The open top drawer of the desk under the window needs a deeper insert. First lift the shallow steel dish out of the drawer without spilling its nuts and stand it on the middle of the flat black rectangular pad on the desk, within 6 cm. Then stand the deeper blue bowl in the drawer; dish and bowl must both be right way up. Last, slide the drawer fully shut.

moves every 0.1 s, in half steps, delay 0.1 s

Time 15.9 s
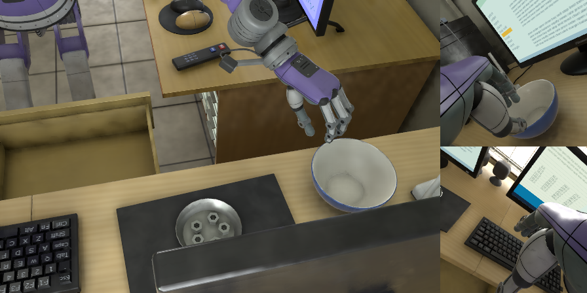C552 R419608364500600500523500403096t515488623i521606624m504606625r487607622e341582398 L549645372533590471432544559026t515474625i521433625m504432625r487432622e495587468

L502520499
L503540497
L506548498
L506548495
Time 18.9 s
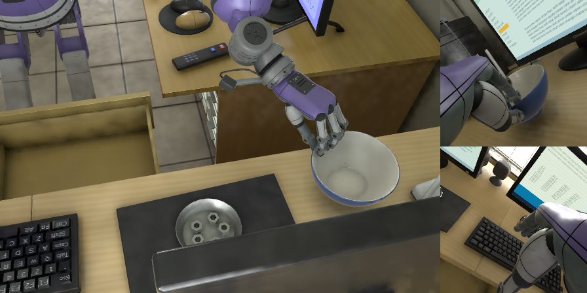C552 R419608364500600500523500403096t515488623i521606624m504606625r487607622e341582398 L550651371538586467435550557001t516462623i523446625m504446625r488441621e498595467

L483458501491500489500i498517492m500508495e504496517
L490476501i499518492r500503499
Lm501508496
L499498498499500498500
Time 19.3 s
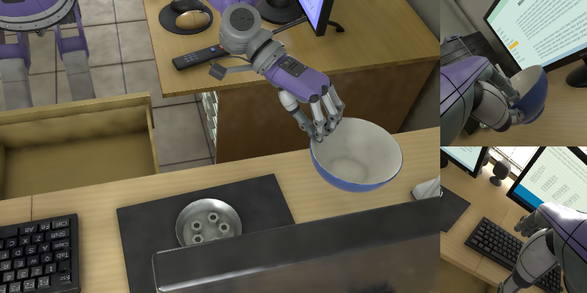C552 R419608364500600500523500403096t515488623i521606624m504606625r487607622e341583398 L547644371543582462438557554000t516461623i523446625m503446625r488442621e498592472

hold
hold
L476500509499508498500
L453502519499518498500
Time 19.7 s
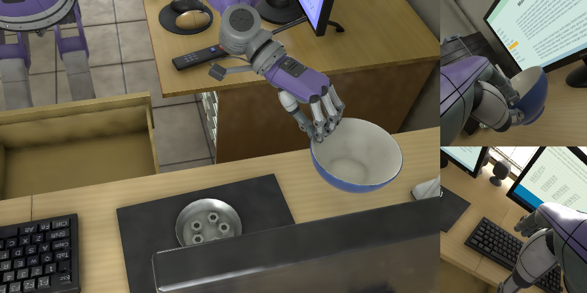C552 R419608364500600500523500403096t515488623i521606624m504606625r487607622e341583398 L547644371543582462438557554001t516461623i523446625m505446625r488442621e498592472

L431502526499528498500
L413502531499534498500
L406504534499536498500
L409504532499536498500
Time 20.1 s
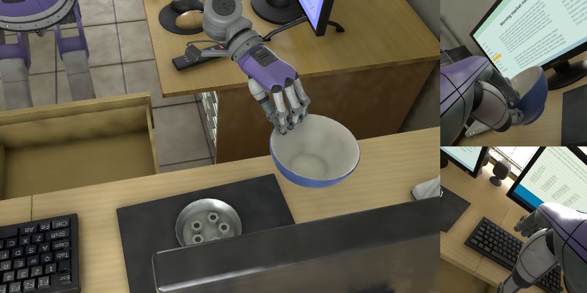C552 R419608364500600500523500403096t515488623i521606624m504606625r487607622e341583398 L530645376534582454452557566001t516461623i523446625m505446625r488442621e501597485

L427504525500532500500
L443502519500524500500e505566543
L449502517500520500500e502616540
L445504515497522500500
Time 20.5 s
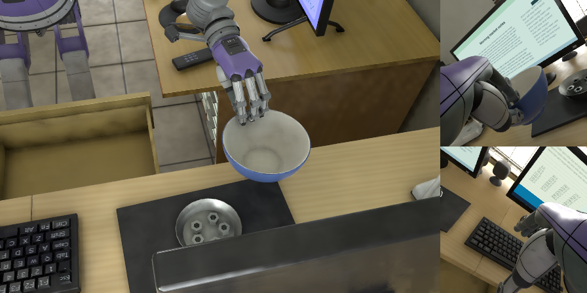C552 R419608364500600500523500403096t515488623i521606624m504606625r487607622e341583398 L515646381524582448467557575001t516461623i523446625m505446625r488442621e503609498

L429504521497528500500
L414502528499534498500
L406504531499538498500
L405504533499540498500
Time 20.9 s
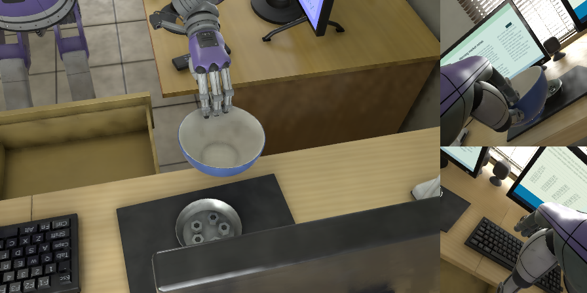C552 R419608364500600500523500403096t515488623i521606624m504606625r487607622e341583398 L498647386512582444484557580001t516461623i523446625m505446625r488442621e501631505

L405504533500540500500
L404506531498538501500
L401506531498538501500t503474487m500507496r501504499
L404508528498540501500
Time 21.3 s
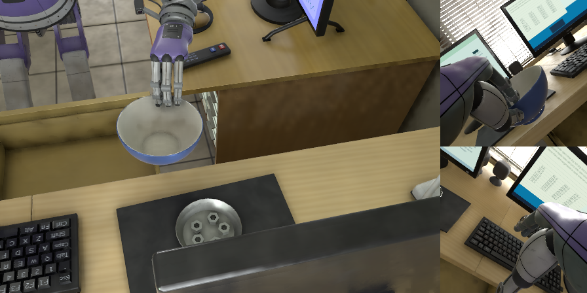C552 R419608364500600500523500403096t515488623i521606624m504606625r487607622e341583398 L477648393496582443507558582001t516461623i523446625m505446625r488442621e499636511

L407514526500540500500
L413524521500538500500
L422538516501532502500
L431550511501526502500
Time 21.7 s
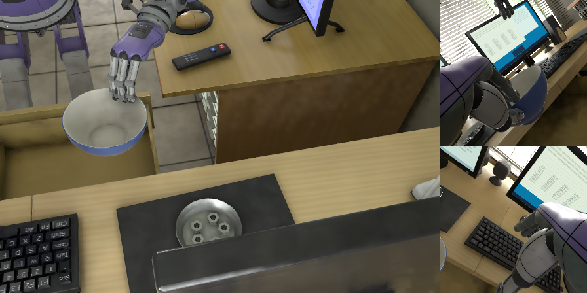C552 R419608364500600500523500403096t515488623i521606624m504606625r487607622e341583398 L457652398481582446530557576001t517461623i523446625m504446625r488442622e499633512

L446558504
L459564501501506502500e504510476
L467568499501502502500e492554484
L471582493500500500500
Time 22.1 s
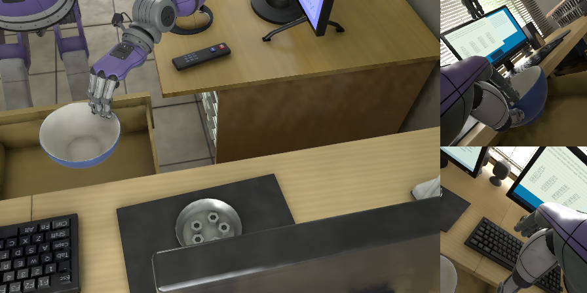C552 R419608364500600500523500403096t515488623i521606624m504606625r487607622e341583398 L447664399476583449537556574001t517461623i523445626m504446625r488442622e501631507

L470590489500500500500
L474586491502500499500
L482572494503500497500
L492554499507500496500
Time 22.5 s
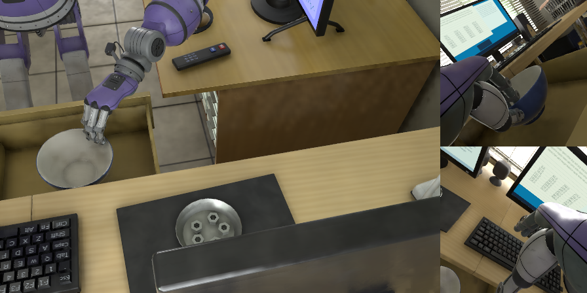C552 R419608364500600500523500403096t515488623i521606624m504606625r487607622e341583398 L440685397477584451537554575001t517461623i523445626m504446625r488442622e495650504

L497540503512500495500i497519491r500505498
L501532504513500494500
L503528503512500495500
L501514502506500498500t503474488i501517492r500503499
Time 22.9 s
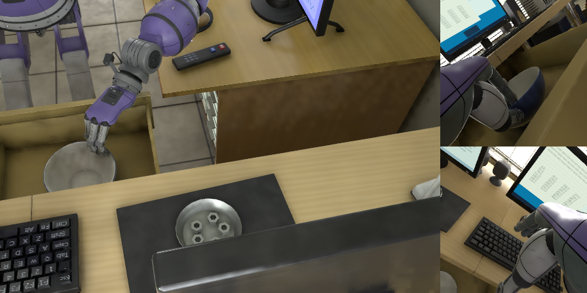C552 R419608364500600500523500403096t515488623i521606624m504606625r487607622e341583398 L439693397480589458539547579000t516461623i518445625m504446625r488443621e493654502

L501504502
hold
hold
L500500500t502482492i503513495m500505498
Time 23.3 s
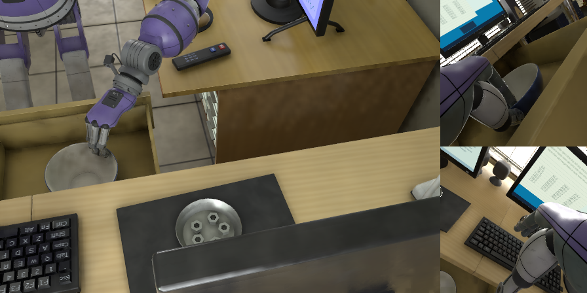C552 R419608364500600500523500403096t515488623i521606624m504606625r487607622e341583398 L439695398481590461540544580000t516461623i516447625m504447624r488444621e493655501

Lt501495498i501503499m500501499r500501500
Lt500501500i499499500m500499500r500499500
Lt500501500i499499500m500499500r500498500
Lt500501500i499498500m500498500r500498500
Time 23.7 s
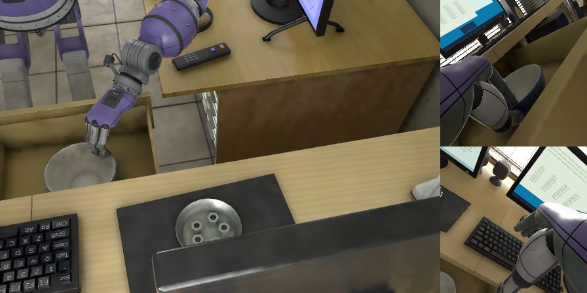C552 R419608364500600500523500403096t515488623i521606624m504606625r487607622e341583398 L439695398481590460540544580001t516462623i517446625m504446624r488444621e493655501

Lt500502500i499497500m500497500r500498500
Lt500506500i499493500m500493500r500494500
Lt500508500i500492500m500492500r500494500
Lt500505501i502494501m500494501
Li504496501
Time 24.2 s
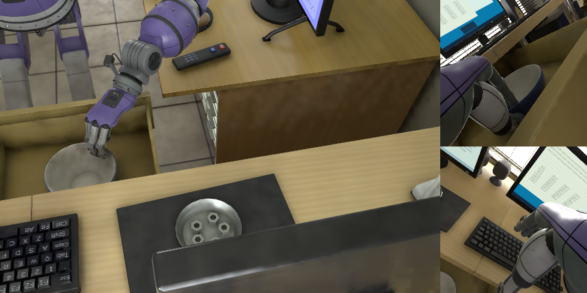C552 R419608364500600500523500403096t515488623i521606624m504606625r487607622e341583398 L439695398481590460540544580013t515468623i516440625m504439624r488438621e493655502

Lt500501501
Li503499500r500499500
hold
hold
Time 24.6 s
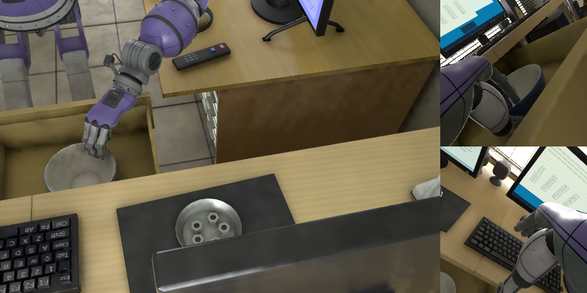C552 R419608364500600500523500403096t515488623i521606624m504606625r487607622e341583398 L439695398481590460540544580020t515471624i521436626m504436625r488435621e493655502

L501482502497502503500
L504462505492508506500
L505440509488512507500
L506428510484514508500
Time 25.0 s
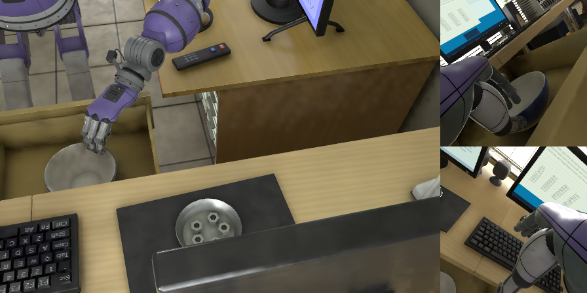C552 R419608364500600500523500403096t515488623i521606624m504606625r487607622e341583398 L440690398477588458541548577020t515471624i521436626m504436625r488435621e496650502

L505430522485516510500m500499500
L511436535485514510500
Re500500500 L516452554490512506500e512364511
L514472582495514504500e494370518
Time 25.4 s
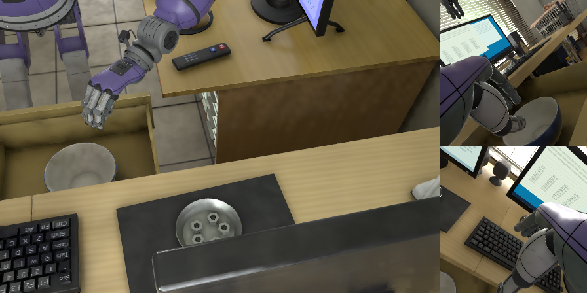C552 R419608364500600500523500403096t515488623i521606624m504606625r487607622e341583398 L442675404467581451546559566020t515471624i521436626m504435625r488435621e503624501

L520482598500510503500e482372525
L518494605501510502500e476382518
L519500607501510502500
L516510604503510500500
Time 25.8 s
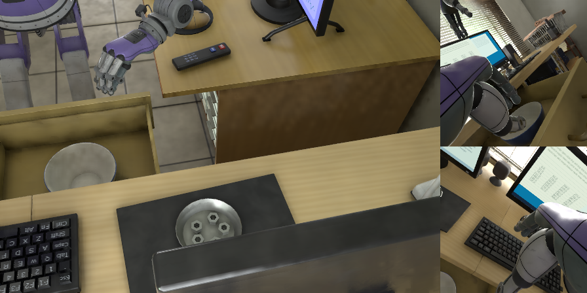C552 R419608364500600500523500403096t515488623i521606624m504606625r487607622e341583398 L446671425462579452550561562020t515471624i521436626m504435625r488435621e500596506

L510530593
L501564570500494500500e512528498
L492590540498484501500
L487602519501482502500
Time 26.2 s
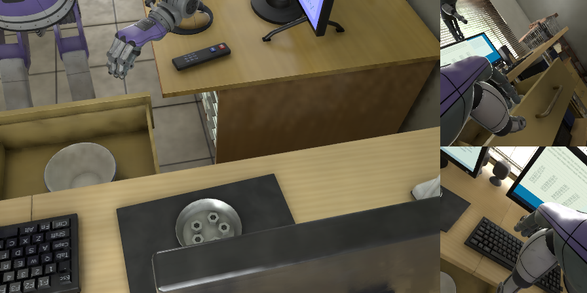C552 R418608364500600500523500403096t515488623i521606624m504606625r487607622e341583398 L447680442463579451548561562020t515471624i521436626m504435625r488435621e498590506

L486596499501484502500
L488580486500484500500
L497558474502488499500
L505530459502494499500
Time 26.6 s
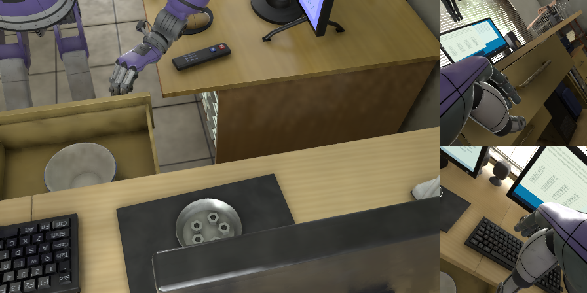C552 R419608364500600500523500403096t515488623i521606624m504606625r487607622e341583398 L445699441468578446539562568020t515471624i521436626m504435625r488435621e502613506

L512514443500494500500
L516506429496490501500
L519502416493486501500
L523502405491482502500r499498501
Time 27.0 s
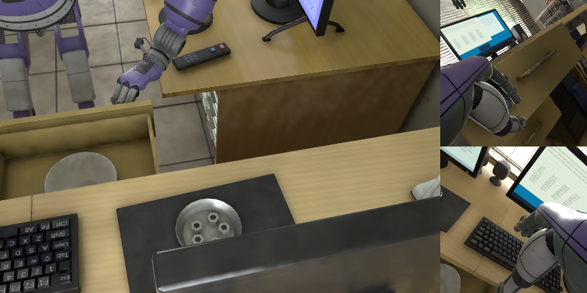C552 R418608364500600500523500403096t515488623i521606624m504606625r487607622e341583398 L448702427472577443535564569020t515471624i521436626m504435625r488436621e502622505

L524504401491480502500
L525504399491480502500
L522502398491480502500r499498501
L523502397491480502500
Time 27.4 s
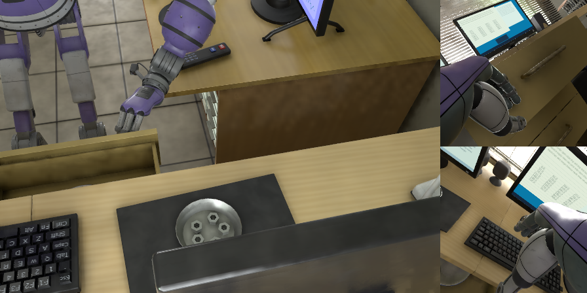C552 R419608364500600500523500403096t515488623i521606624m504606625r487607622e341583398 L453703405479573435524569569020t515471624i521436626m504435625r488436621e501635500

L523502397491480502500r499498501
L523504400491480502500e480558454
L523504403491480502500e478554448
L520502415491484502500
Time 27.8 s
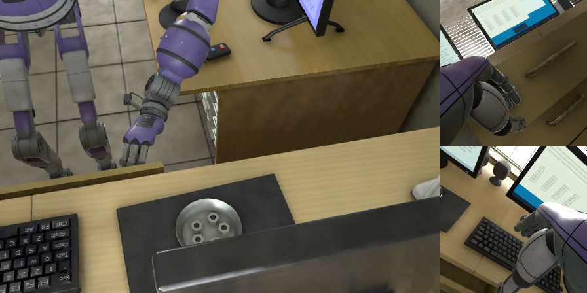C552 R419608364500600500523500403096t515488623i521606624m504606625r487607622e341583398 L458703383487568427513574567020t515471624i521436626m504435625r487435622e497649492

L516502432494486502500
L511502451496490501500
L507500465497494500500
L505500478r500498500
